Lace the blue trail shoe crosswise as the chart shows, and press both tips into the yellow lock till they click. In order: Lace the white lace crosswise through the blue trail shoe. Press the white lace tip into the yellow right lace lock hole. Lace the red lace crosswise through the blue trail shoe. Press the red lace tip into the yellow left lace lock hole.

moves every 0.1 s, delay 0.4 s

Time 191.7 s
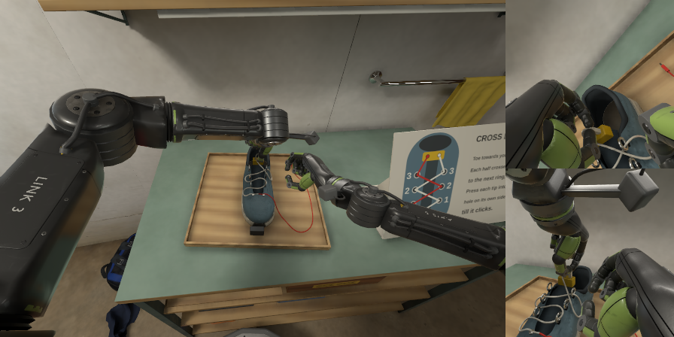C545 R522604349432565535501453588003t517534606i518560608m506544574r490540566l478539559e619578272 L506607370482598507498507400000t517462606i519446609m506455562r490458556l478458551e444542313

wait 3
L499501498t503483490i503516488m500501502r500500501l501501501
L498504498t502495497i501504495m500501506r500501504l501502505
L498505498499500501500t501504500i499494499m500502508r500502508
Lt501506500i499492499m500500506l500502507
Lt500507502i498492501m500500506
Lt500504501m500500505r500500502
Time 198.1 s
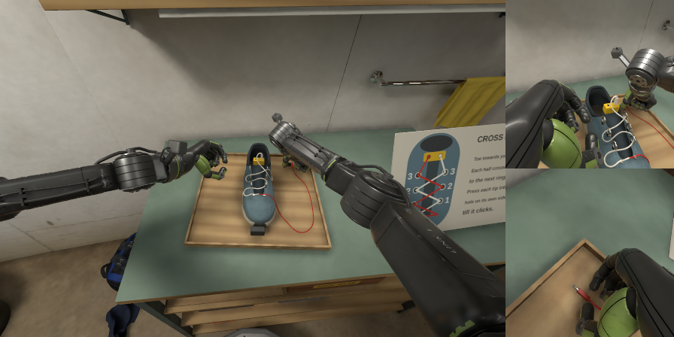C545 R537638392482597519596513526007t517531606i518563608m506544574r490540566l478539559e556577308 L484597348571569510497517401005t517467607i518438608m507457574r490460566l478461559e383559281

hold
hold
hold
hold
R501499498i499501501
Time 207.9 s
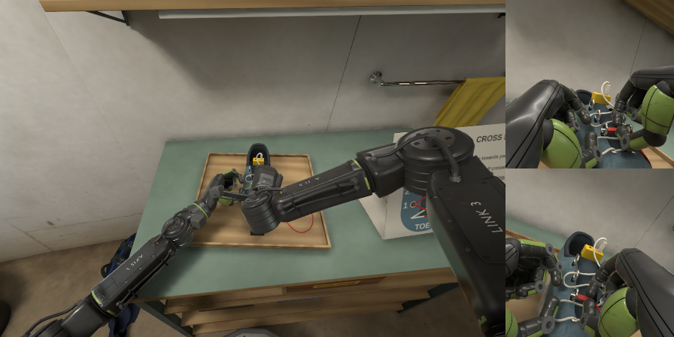C545 R503620351490590543525461588000t516536607i519553609m507545563r490543556l478541551e571555311 L495619352588532536514553417002t517466606i518440608m506457574r490460566l479461559e411620255

R502499502501492500500
R501499501501491500500t501522485i503486490
R502499501500491500500
R501498501500491500500i504485489e510493497
R501498501501492500500i504484488
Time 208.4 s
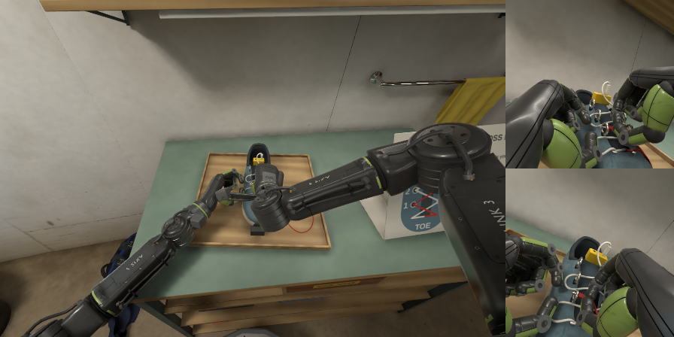C545 R503619352485589542514460590000t521538607i520548605m507545563r490543556l478541551e575553310 L495619352588532536514553417002t517466606i518440608m506457574r490460566l479461559e412620255

R501499500501494500500i504484487
hold
Rt501517489i503487490m500501498r500501498l500501498
Rt500512492i502491493m500501497
Rt499507495i501496496r500501498
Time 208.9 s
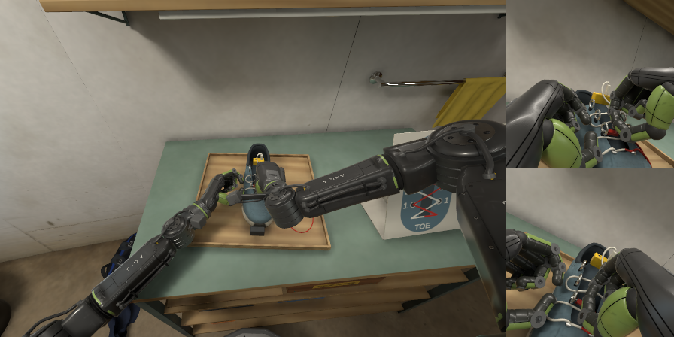C545 R503619353479589540500459591000t519540606i520548606m507545563r490543556l478541551e581551308 L495620352588532536514553417002t517466606i518440608m506457574r490460566l479461559e412620255

Rt499505495i501498497m500500499
Rt499500497i500503499m500499504r500498502l500499501
Rt499494500i499510502m500498510r500496506l501498505
Rt499491501i498513503m500497511r500497508l501497509
Rm500499510
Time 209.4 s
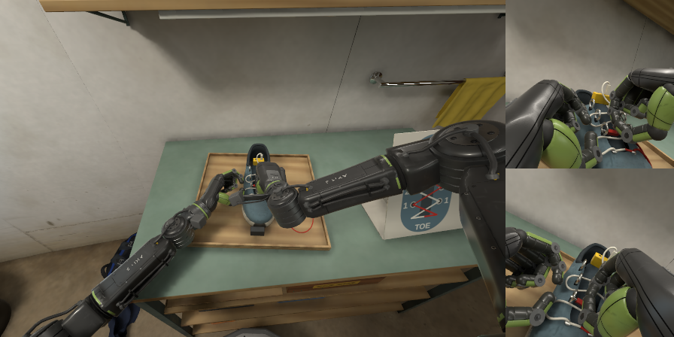C545 R503619353478589540499459591000t519540606i520550606m507546560r490544554l478542549e582551308 L495620352588532536514553417002t517466606i518440608m506457574r490460566l479461559e412620255

Rt500496501i499504501
Rt500500501r500500502
Rt500501500i500499500r500500502l501500502
R500498499500501500500t500502500i500499500r500500502
R500498498500503499500i500499500r500500502
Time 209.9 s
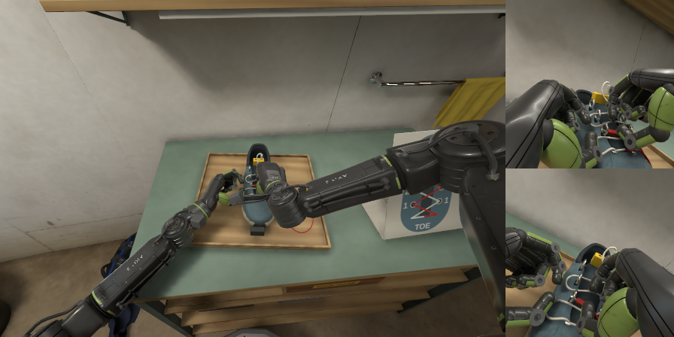C545 R503619353478589540499459591005t517532606i519562608m507542571r490540562l478539557e582551308 L495620352588532536514553417002t517466606i518440608m506457574r490460566l479461559e412620255

R500499497500506498500i500499500r500500502
R500499496501509497500i500499500
R500499496501510496500i500499500
R500498496501511496500t500501500e480500506
R500498496501510496500i500499500
R500499496501508496500
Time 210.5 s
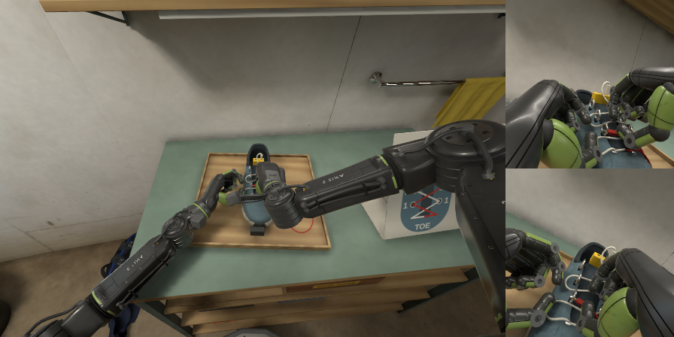C545 R503619352481589541502459591004t518533606i518562608m507543574r490540565l479539560e580551309 L495620352588532536514553417002t517466606i518440608m506457574r490460566l479461559e412620255

R500499497501505498500
R501499499500502499500
hold
hold
hold
